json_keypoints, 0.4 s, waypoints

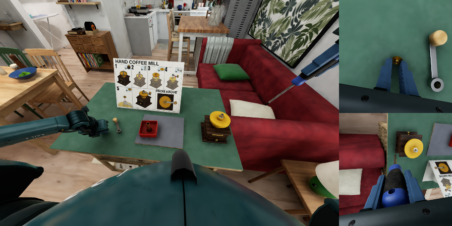R 434 -362 1243, 11 24 -97, -26 94 20, 32. L 415 396 868, 36 12 -93, 33 -94 1, 14. Base. Head 5 48. Camera 108 7 1395, 67 6 -74, 9 -100 0
{"right": {"points": [420.6, -389.9, 1358.8, 440.7, -386.3, 1237.7, 426.9, -336.9, 1248.2]}, "left": {"points": [372.4, 382.0, 978.9, 421.1, 379.9, 867.9, 409.8, 411.8, 867.6]}, "base": [0.0, 0.0, 0.000], "head": [0.086, 0.839]}

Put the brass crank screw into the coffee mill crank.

{"right": {"points": [420.7, -388.2, 1359.9, 436.2, -370.4, 1241.8, 430.9, -351.4, 1245.7]}, "left": {"points": [373.4, 382.1, 978.8, 418.6, 386.4, 867.3, 412.0, 405.3, 867.1]}, "base": [-0.2, 0.3, 0.000]}
